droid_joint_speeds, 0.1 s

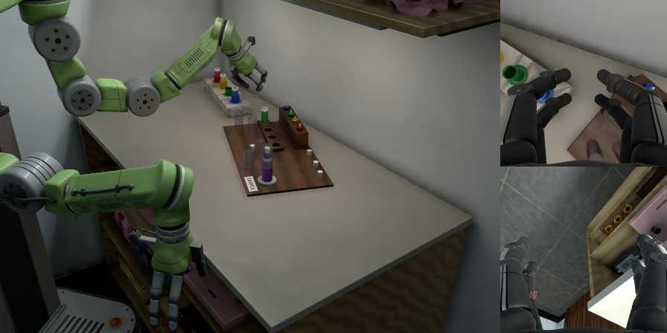R joints 4 9 71 28 127 138 33, 580 -235 840, 0 0 -100, 0 100 0, 126, tips 18 -74 147, 18 74 147, -18 74 147, -18 -74 147. L joints 44 11 53 61 130 111 -106, 478 662 931, 22 56 -80, 93 -37 0, 32, tips 18 24 147, 18 -24 146, -18 -24 146, -18 24 146. Torso joints 606. Base. Camera 920 -890 1556, -25 83 -51, 96 28 -1

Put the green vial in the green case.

[0.00, 0.00, 0.00, 0.00, 0.00, 0.00, 0.00, 0.00, 0.000, 0.000, 0.000, 0.000, 0.000, 0.000, 0.000, 0.000, 0.000, 0.000, 0.000, 0.000, -0.40, -0.03, -0.07, 0.00, -0.09, -0.06, 0.20, 0.75, 0.000, 0.000, 0.000, 0.000, 0.000, 0.000, 0.000, 0.000, 0.000, 0.000, 0.000, 0.000, 0.000, 0.000, 0.000, 0.00]
